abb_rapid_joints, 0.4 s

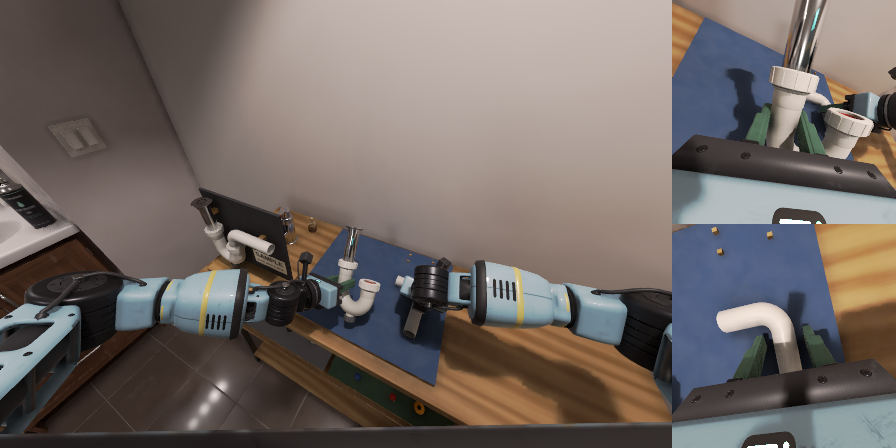R joints 72 44 -93 107 -142 81 102, 463 -251 863, 39 -23 -89, -50 -87 0, 52. L joints 76 29 -104 101 -7 -28 -76, 487 -32 925, 58 -69 -44, -62 -72 32, 35. Torso joints 512. Base. Camera 105 -1 1447, 77 -1 -64, -1 -100 0
T_ROB_R: MoveAbsJ [72.3,44.3,-92.9,107.3,-142.2,80.5,102.2], vmax, fine, tool0;
T_ROB_R: g_MoveTo 52.0;
T_ROB_L: MoveAbsJ [76.4,28.7,-104.5,101.5,-7.1,-28.3,-76.1], vmax, fine, tool0;
T_ROB_L: g_MoveTo 34.7;
Set_torso [512.1];
Set_base [0.0,0.0,0.0];

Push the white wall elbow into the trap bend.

T_ROB_R: MoveAbsJ [71.1,43.9,-93.2,105.3,-143.2,78.7,101.9], vmax, fine, tool0;
T_ROB_L: MoveAbsJ [76.2,28.9,-104.2,101.5,-7.5,-28.2,-76.0], vmax, fine, tool0;
T_ROB_L: g_MoveTo 24.7;
Set_base [0.0,-0.1,0.0];
